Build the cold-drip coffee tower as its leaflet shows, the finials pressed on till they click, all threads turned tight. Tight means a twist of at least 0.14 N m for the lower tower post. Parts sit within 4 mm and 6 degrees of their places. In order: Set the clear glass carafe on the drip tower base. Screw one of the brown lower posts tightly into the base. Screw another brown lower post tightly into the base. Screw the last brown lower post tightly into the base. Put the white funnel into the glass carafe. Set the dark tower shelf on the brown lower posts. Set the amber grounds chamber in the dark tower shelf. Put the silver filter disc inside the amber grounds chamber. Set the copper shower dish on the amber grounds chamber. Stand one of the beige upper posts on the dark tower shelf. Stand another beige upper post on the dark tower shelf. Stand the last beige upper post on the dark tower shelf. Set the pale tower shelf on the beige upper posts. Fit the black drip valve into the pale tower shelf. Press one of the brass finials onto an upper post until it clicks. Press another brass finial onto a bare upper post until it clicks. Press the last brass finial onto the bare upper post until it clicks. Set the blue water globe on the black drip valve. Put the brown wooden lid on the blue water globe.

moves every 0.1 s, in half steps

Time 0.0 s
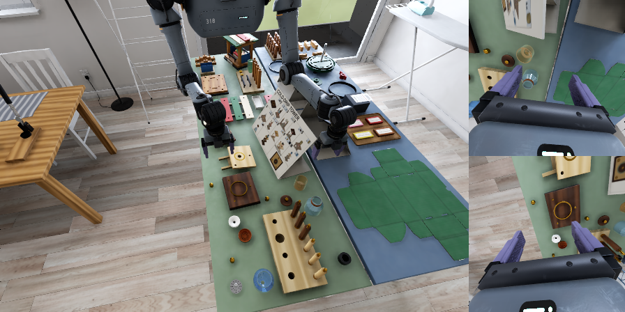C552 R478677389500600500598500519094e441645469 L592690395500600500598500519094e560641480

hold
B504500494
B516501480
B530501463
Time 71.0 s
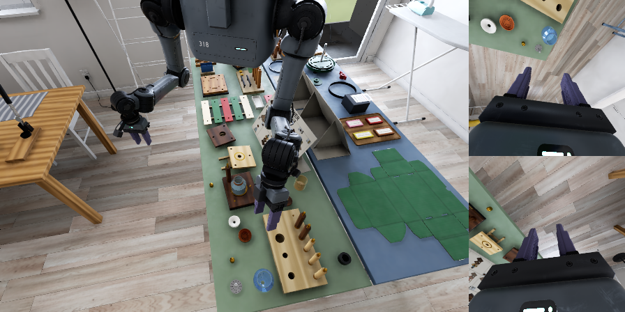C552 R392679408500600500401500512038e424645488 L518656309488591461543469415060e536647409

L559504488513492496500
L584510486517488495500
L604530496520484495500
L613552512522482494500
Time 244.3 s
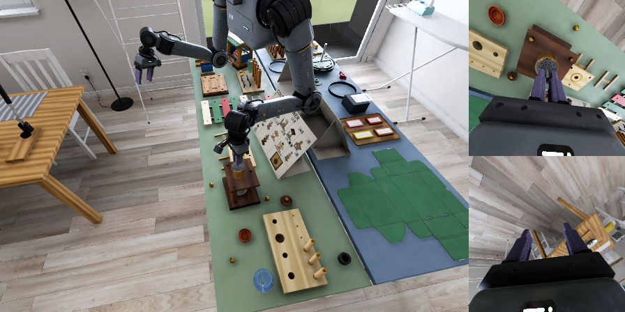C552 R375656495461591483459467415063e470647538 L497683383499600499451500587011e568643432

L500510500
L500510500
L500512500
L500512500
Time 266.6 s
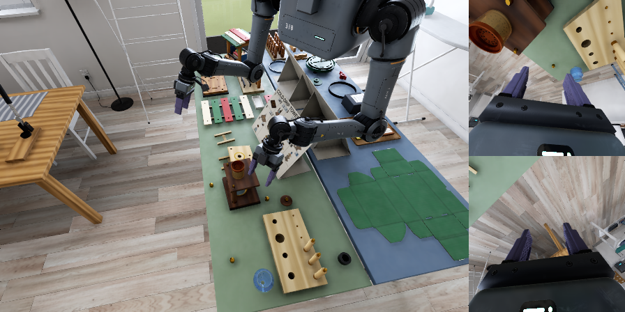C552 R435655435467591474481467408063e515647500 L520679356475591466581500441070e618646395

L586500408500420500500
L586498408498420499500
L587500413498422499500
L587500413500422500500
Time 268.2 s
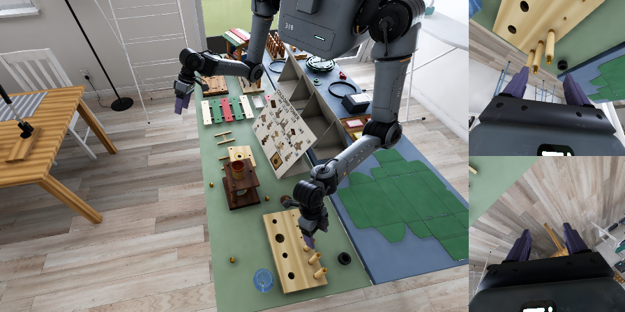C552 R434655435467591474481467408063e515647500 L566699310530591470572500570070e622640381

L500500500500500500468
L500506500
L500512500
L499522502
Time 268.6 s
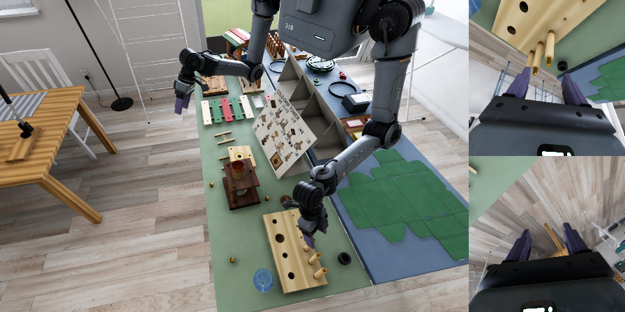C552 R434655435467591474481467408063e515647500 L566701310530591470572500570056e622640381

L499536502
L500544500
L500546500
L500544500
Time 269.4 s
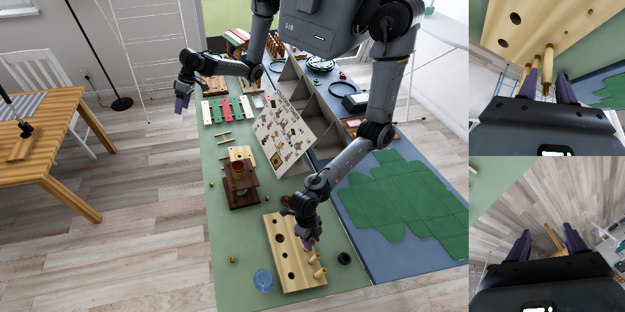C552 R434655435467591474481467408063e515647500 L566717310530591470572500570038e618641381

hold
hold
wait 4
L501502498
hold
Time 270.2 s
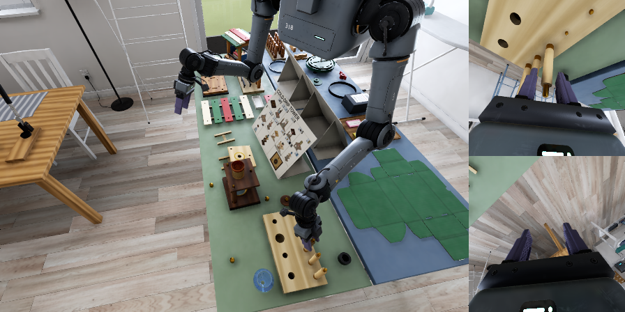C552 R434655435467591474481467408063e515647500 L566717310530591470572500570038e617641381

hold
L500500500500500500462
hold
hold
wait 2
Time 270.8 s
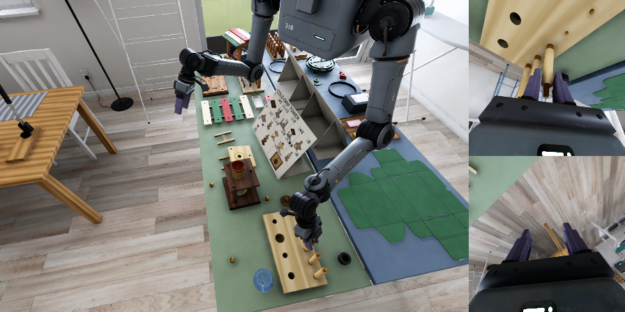C552 R434655435467591474481467408063e515647500 L566717310530591470572500570020e617641381

hold
hold
hold
L500488500
L500472500
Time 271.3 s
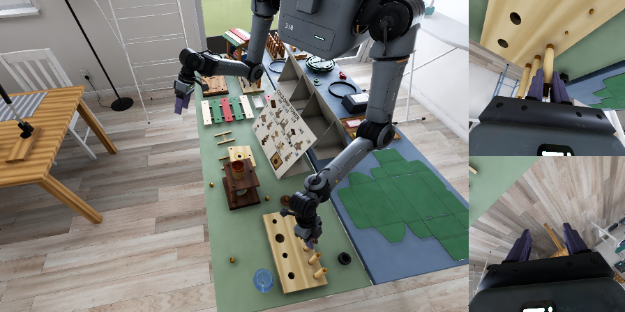C552 R434655435467591474481467408063e515647500 L566717310530591470572500570019e618641381

L500448500
L500426500500502500500
L500416500500506500500
L501412498500510500500
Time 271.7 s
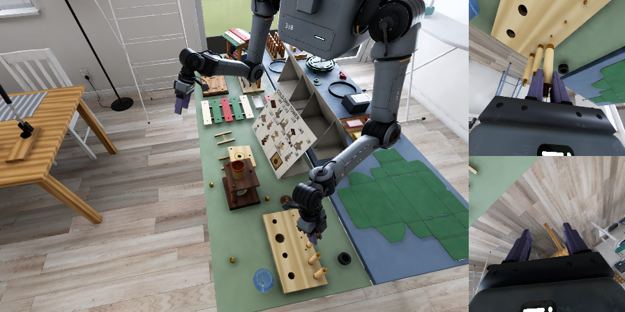C552 R434655435467591474481467408063e515647500 L566701310528591469573501568019e622641381

L499410497501516498500
L496410499501522498500
L492412506500528500500
L483412513500534500500e503506516
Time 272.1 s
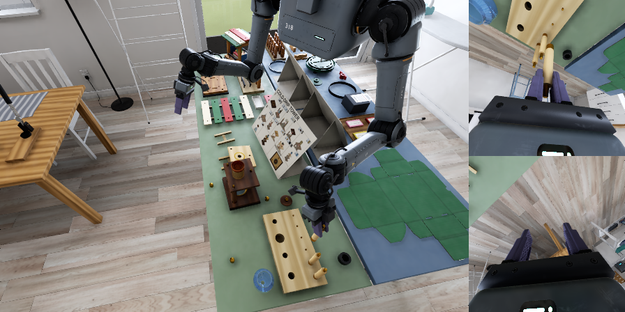C552 R434655435467591474481467408063e515647500 L565681310523591464584500555019e626640382

L466410527500538500500
L452412545500542500500
L438422562501546498500
L425438575501550498500
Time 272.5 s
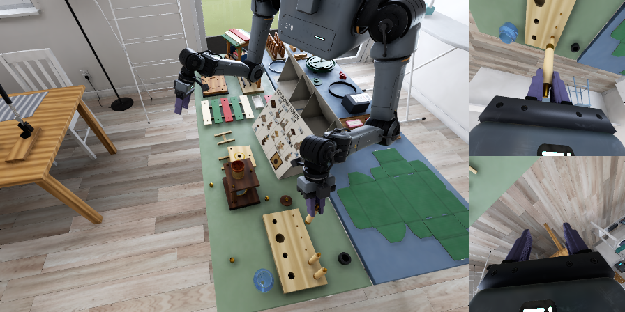C552 R435656435467591474481467408063e515647500 L555662320510591459597500525019e623642386

L418462579500552500500
L417482580500552500500
L417494582502554501500
L416500584502556501500
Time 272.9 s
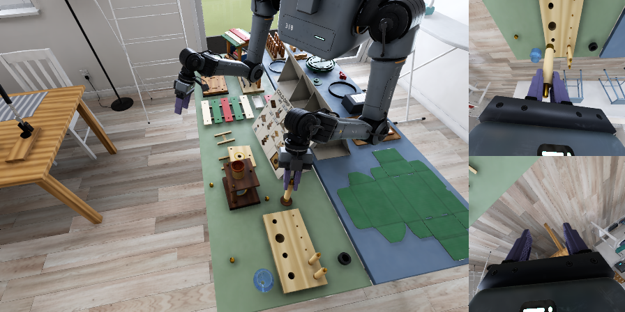C552 R434655435467591474481467408063e515647500 L537656338493591458599500484019e617645391

L416502584500556500500
L418500583500556500500e462512540
L418500585501556503500
L417500587501554503500
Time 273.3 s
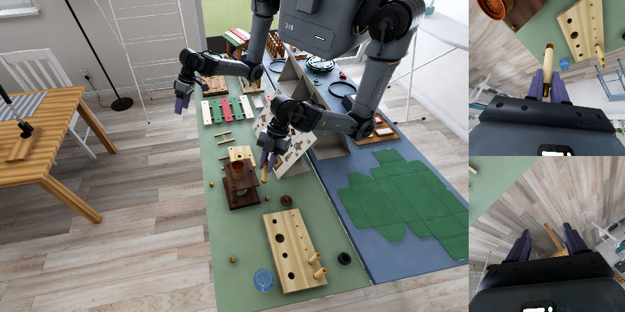C552 R434655435467591474481467408063e515647500 L518656357476591465583500444019e609647399

L418498585500550500500
L420500585500548500500
L420500585502546501500
L422500584502542501500
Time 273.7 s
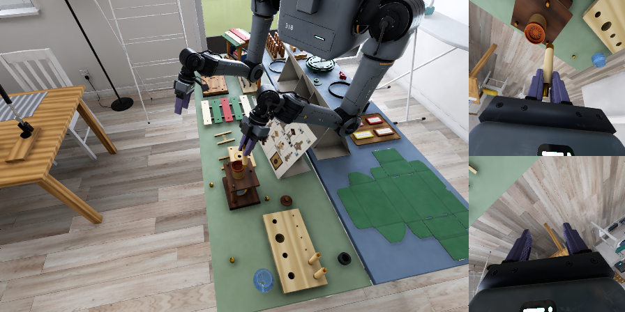C552 R435656435467591474481467408063e515647500 L500656376465591476556500417019e598648405

L425500581500538500500
L434504573500534500500
L449522559500528500500
L463542543500522500500
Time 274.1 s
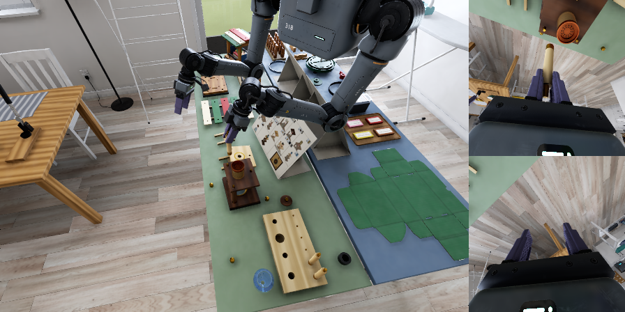C552 R434655435467591474481467408063e515647500 L486658392460591486532500405019e588646409

L480562523502516501500
L493572508501510503500
L500558500
L503538499500500500500
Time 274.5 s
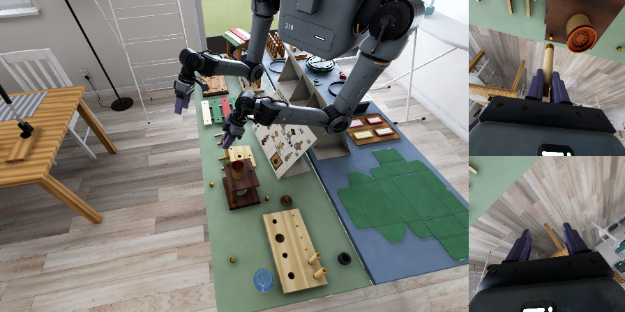C552 R435656435467591474481467408063e515647500 L483671396459591490524500403019e591647405

L500518500
hold
hold
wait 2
L501504498
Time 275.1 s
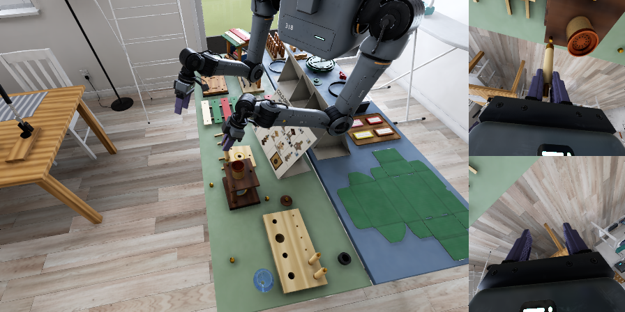C552 R434655435467591474481467408063e515647500 L483674395459591490525500403019e592647404

L501508498
L502512501
L502512501
L501510498
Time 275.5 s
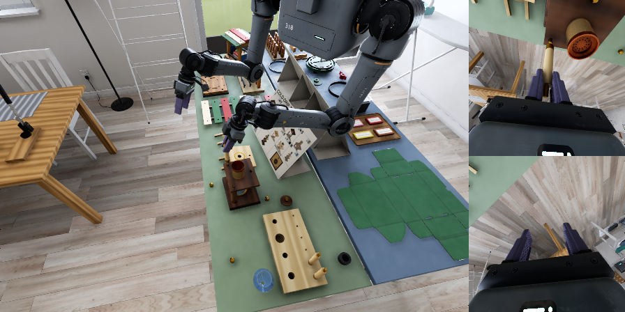C552 R434655435467591474481467408063e515647500 L483676395459591490525500403019e593647403

L499510497
L500510500
L502510501
L500510500
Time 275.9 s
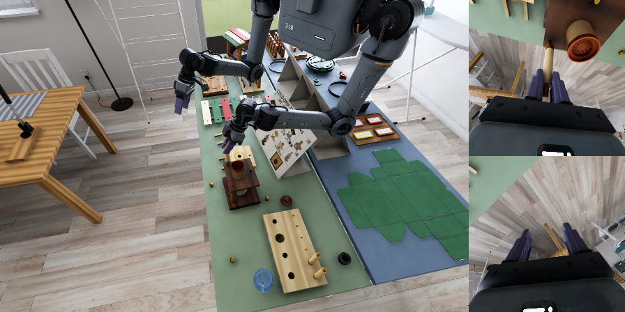C552 R434655435467591474481467408063e515647500 L483679395459591490525500403019e594647402

L500512500
L500510500
L500510500
L500510500
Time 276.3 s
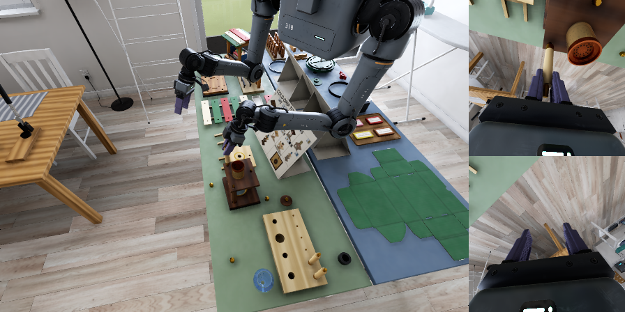C552 R434655435467591474481467408063e515647500 L483681395459591490525500403019e594646401

L500512500
L500512500
L501510498
L502508501
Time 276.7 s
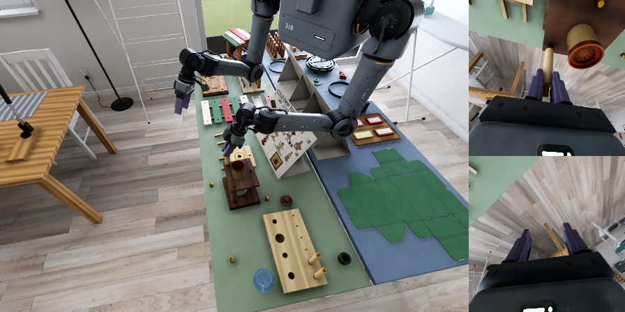C552 R434655435467591474481467408063e515647500 L483684395459590490525500403019e595646400

L502506501
hold
hold
L500500500501500498500
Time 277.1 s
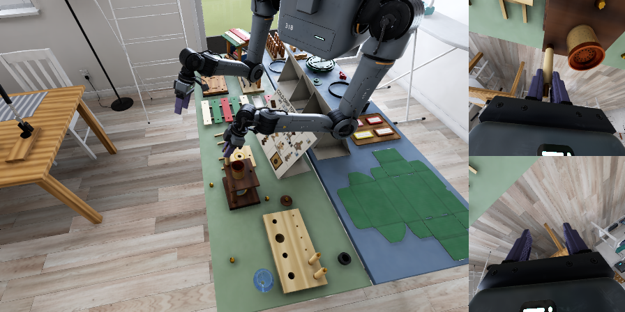C552 R434655435467591474481467408063e515647500 L483685395459590490525500403019e595646400

hold
hold
L502500501500500500515
hold
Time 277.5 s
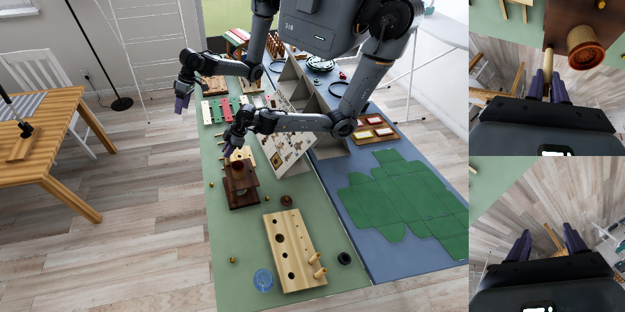C552 R434655435467591474481467408063e515647500 L483685395459591490525501403019e595646400

hold
hold
hold
hold
hold
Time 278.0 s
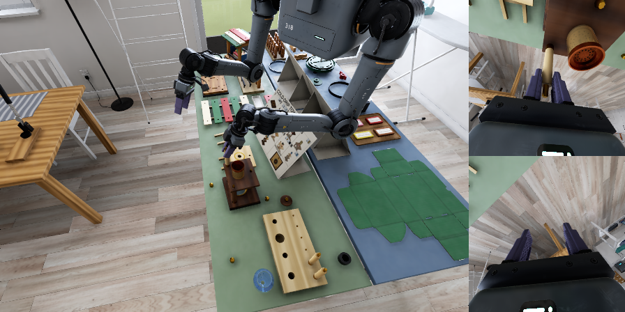C552 R434655435467591474481467408063e515647500 L483685395459591490525500403030e595646400

hold
hold
hold
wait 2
L500486500500500500504
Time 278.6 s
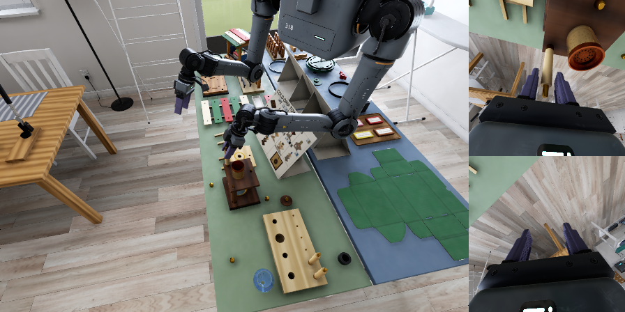C552 R434655435467591474481467408063e515647500 L483684395459591490525500403034e595646400

L500470500
L498448499
L500436500
L501448498
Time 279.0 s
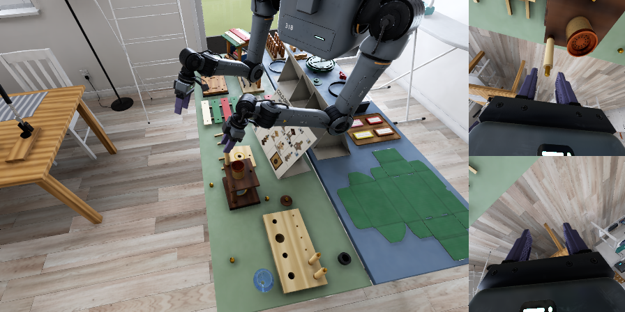C552 R434655435467591474481467408063e515647500 L483674395459591490524501403038e592647405

L504470493500498500500
L516484482500496500500
L530496466500492500500
L548500444500486500500
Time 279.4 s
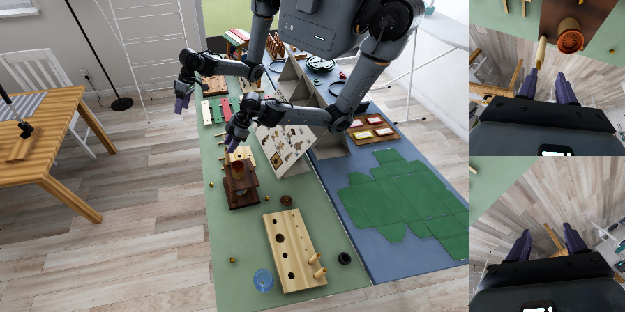C552 R434655435467591474481467408063e515647500 L488670389459591488529501404038e594647408

L562502425500482500500
L569500415498478499500
L573500410498476499500
L576500407500472500500
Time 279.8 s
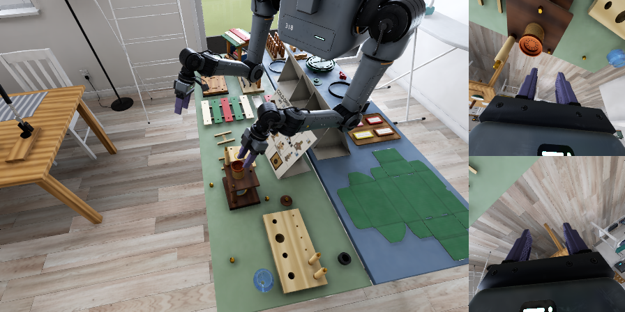C552 R434655435467591474481467408063e515647500 L504670370462591481545501411038e603648411

L578502410500470500500
L576500409500468500500
L576500407500466500500
L578500408499466497500
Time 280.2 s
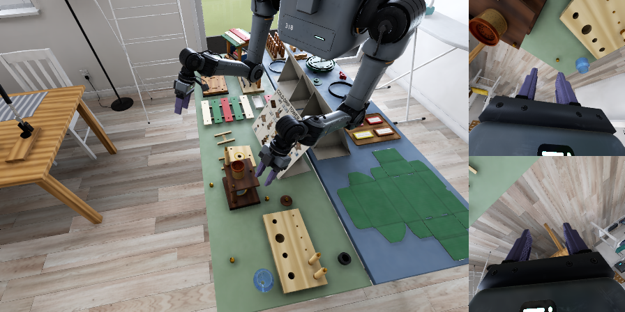C552 R434655435467591474481467408063e515647500 L521670350468591473566501425038e608649414

L578500408499466497500
L576498407498466499500
L578500410500466500500
L580500408500468500500
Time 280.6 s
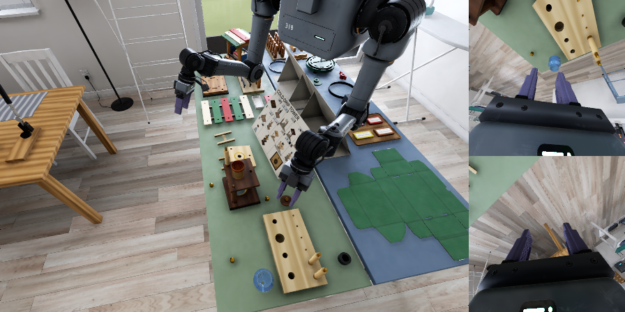C552 R435655435467591474481467408063e515647500 L539670329476591466583501444038e609649412

L578504410498470499500
L578520410498472499500
L578538410498474499500
L573562417501476498500e521496461
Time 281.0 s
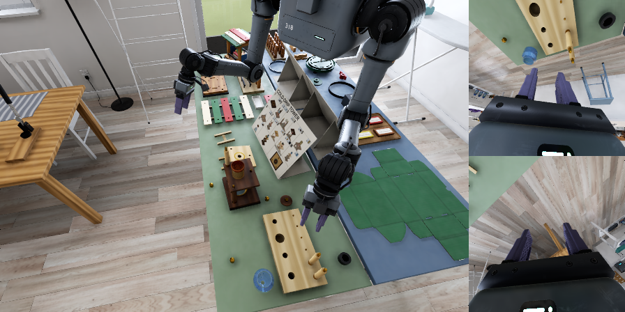C552 R434655435467591474481467408063e515647500 L554675312483591461592501460038e609648407

L567582423501480498500
L551588439498486499500
L536584461498490499500
L519566481500494500500
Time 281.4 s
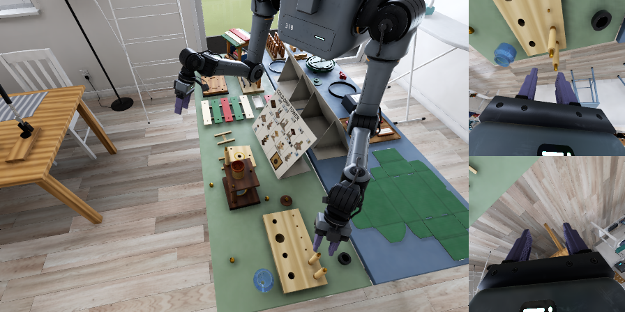C552 R435655435467591474481467408063e515647500 L567695297489591460596500473038e615647399

L506542494
L500520500
hold
hold
hold
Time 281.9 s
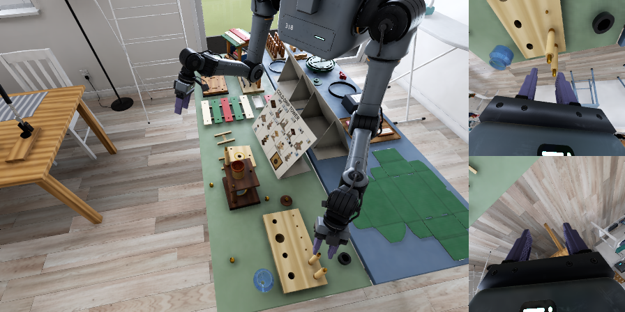C552 R434655435467591474481467408063e515647500 L567699297489591460596500473038e616647399

hold
L499506502
L501514503
L501528503
L502540501
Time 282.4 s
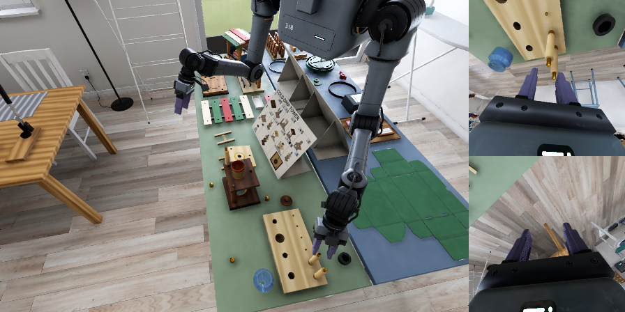C552 R434655435467591474481467408063e515647500 L567702297488591460596500473038e617647399

L502546501
L500546500
L500546500
L500542500
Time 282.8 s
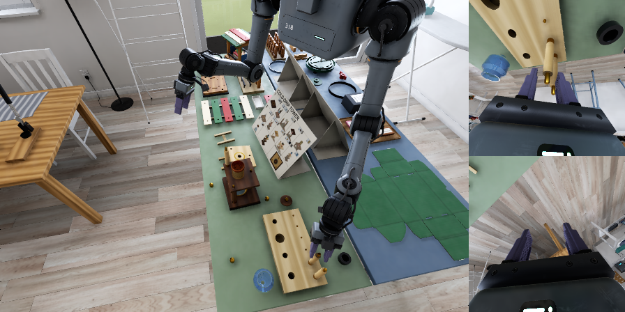C552 R434655435467591474481467408063e515647500 L567712297489591460596500473038e617646397

L499530502
L499518502
L500508500
hold
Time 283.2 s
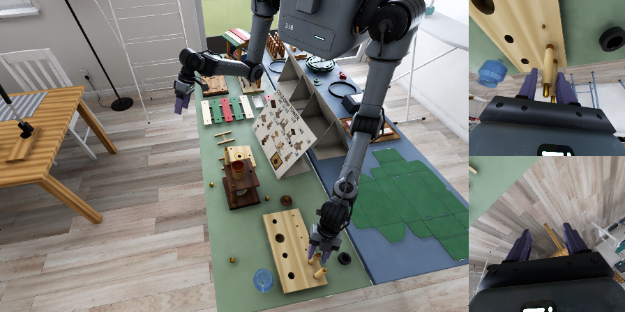C552 R434655435467591474481467408063e515647500 L567717297489591460596500473038e617646396

hold
hold
L500500500500500500462
hold
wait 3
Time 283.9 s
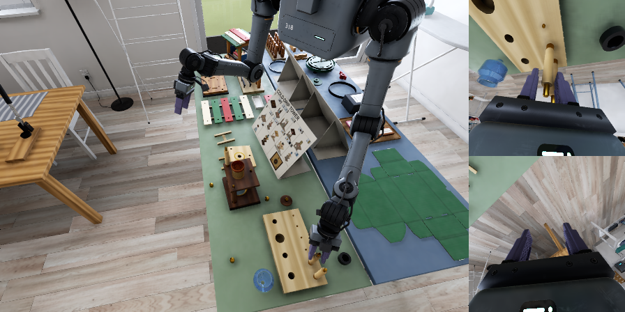C552 R434655435467591474481467408063e515647500 L567717297489591460596500473027e617646396

hold
hold
hold
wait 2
L500488500
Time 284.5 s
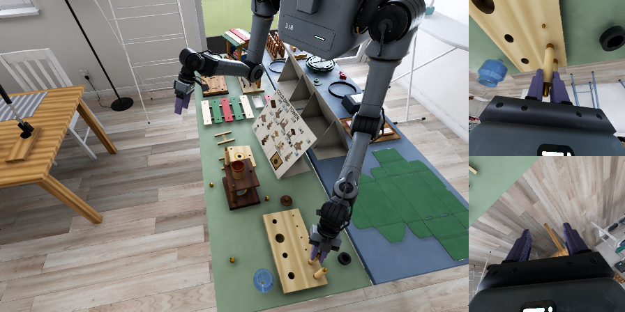C552 R434655435467591474481467408063e515647500 L567717297489591460596500473019e617646396

L499472502
L499448504
L495428509500502500500
L484416522500506500500
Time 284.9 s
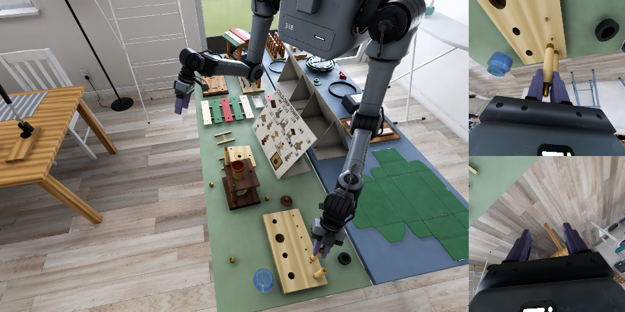C552 R434655435467591474481467408063e515647500 L566704299488591460596500471019e617647399

L474412540500508500500
L459412560500512500500
L448410578500518500500
L441412590500522500500
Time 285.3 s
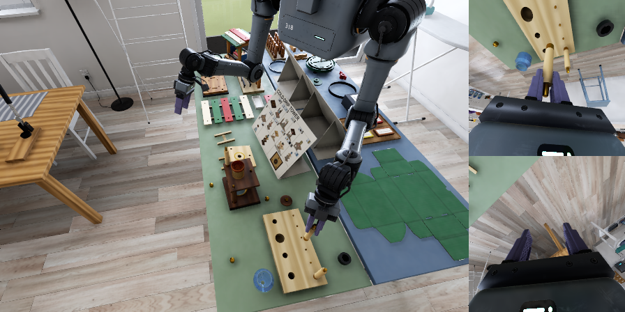C552 R434655435467591474481467408063e515647500 L557683314483590461592500461019e616648408

L438418595500524500500
L437438597500526500500
L435458597500528500500
L435478597502528501500
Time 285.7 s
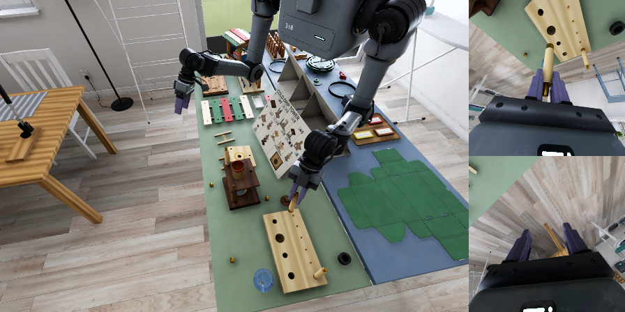C552 R434655435467591474481467408063e515647500 L545672333477590464584500446019e616648416

L435492597502528501500
L434502599500530500500
L435502597500530500500
L435502597502528501500
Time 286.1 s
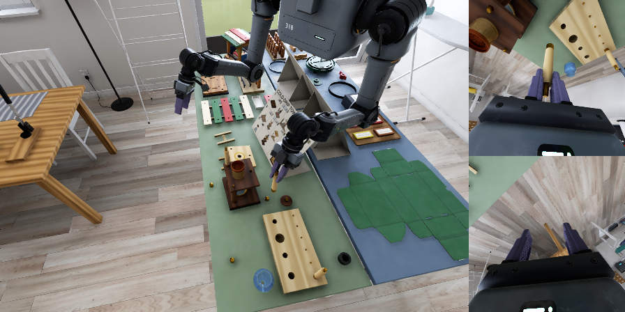C552 R435656435467591474481467408063e515647500 L529670356469590470568499427019e621648415

L434502599502526501500
L437502597500524500500e492500466
L440500594500522500500e481502467
L448500584502520501500e477502474
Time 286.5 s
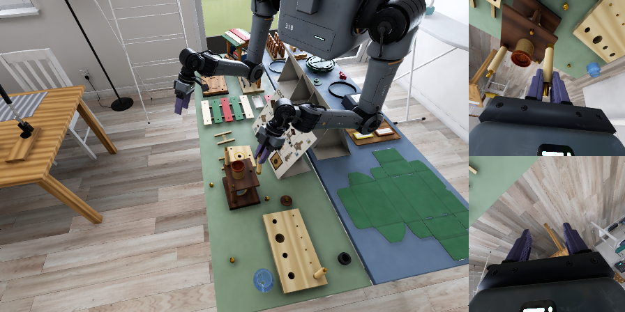C552 R434656435467591474481467408063e515647500 L517671375465590475556499417019e620647406

L457502568502516501500e475500481
L471504545502510501500e481500488
L483506526500506500500
L494514513
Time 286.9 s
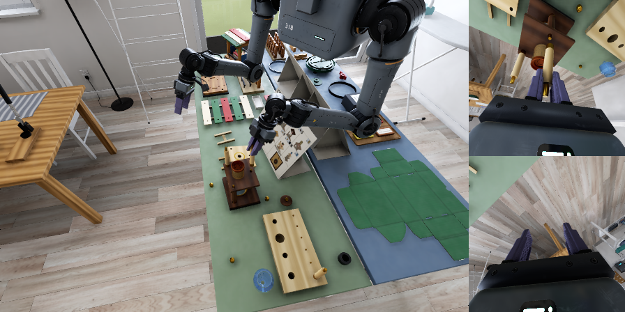C552 R434656435467591474481467408063e515647500 L510672386463590478549499413019e616647402

L497518501
L500512500
L500504500
L500500500
hold
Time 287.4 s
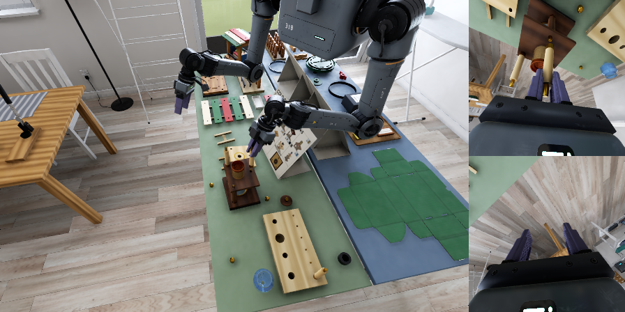C552 R434655435467591474481467408063e515647500 L510674386463590479549499413019e617647399

L500500500
L500504500
L500508500503500499500
L500510500
